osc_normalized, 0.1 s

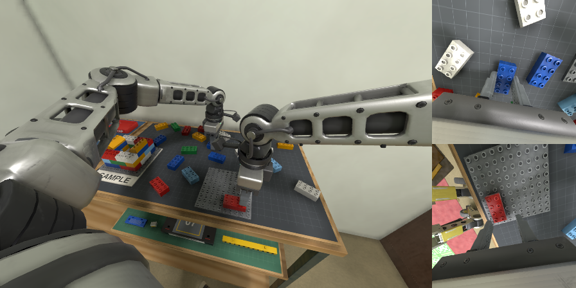R 353 112 72, 2 3 -100, 96 29 2, 48. L 533 330 32, 0 0 -100, -96 -27 0, 30. Base. Camera 112 48 406, 67 44 -59, 55 -84 0

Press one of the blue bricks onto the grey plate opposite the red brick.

[0.110, -0.119, 0.004, 0.074, 0.017, -0.083, 0.12, -0.021, -0.027, 0.069, 0.000, 0.000, 0.000, 1.00, 0.000, 0.000, 0.000]
